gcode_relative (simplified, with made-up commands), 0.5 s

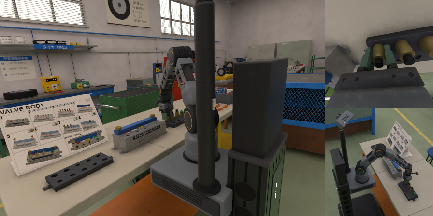R 466 -239 903, 0 0 -100, 2 -100 0, 29. Base. Camera -321 617 1262, 67 -70 -24, -73 -68 -7

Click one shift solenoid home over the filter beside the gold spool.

G91 G1 X-0.4 Y0.5 Z25.5 A0.0 B0.0 C0.0 S1.2
